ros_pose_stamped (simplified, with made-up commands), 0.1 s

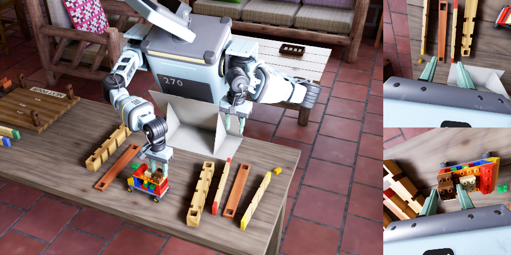R 532 82 133, 2 1 -100, -7 -100 -1, 42. L 382 337 314, 0 -1 -100, -6 -100 1, 43. Base. Camera 1618 722 1244, -74 -34 -58, -40 92 -2
right_pose: {position: {x: 0.5323, y: 0.0817, z: 0.1335}, orientation: {x: -0.999, y: 0.036, z: -0.009, w: 0.006}}
right_gripper: {position: 0.0416}
left_pose: {position: {x: 0.3820, y: 0.3366, z: 0.3139}, orientation: {x: 1.000, y: -0.031, z: 0.003, w: 0.005}}
left_gripper: {position: 0.0425}
base: {forward: 0.0000, left: 0.0000, turn_left: 0.000}

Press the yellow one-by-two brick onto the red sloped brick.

right_pose: {position: {x: 0.5323, y: 0.0818, z: 0.1354}, orientation: {x: -0.999, y: 0.036, z: -0.008, w: 0.006}}
left_pose: {position: {x: 0.3796, y: 0.3385, z: 0.3093}, orientation: {x: 0.999, y: -0.033, z: 0.003, w: 0.005}}
left_gripper: {position: 0.0335}
base: {forward: -0.0002, left: 0.0001, turn_left: 0.000}
